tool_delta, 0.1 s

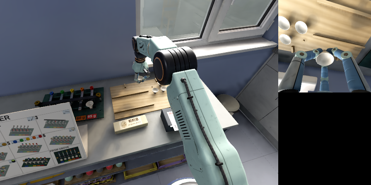R 7 588 637, 0 100 -2, -100 0 3, 13, tips 0 -15 146, 12 7 146, -13 8 146. Base. Head -15 48. Camera 704, 0 74 67, 100 0 0

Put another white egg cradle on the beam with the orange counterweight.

R527554500499501476487t500505498i493496496m506497497 B500500500
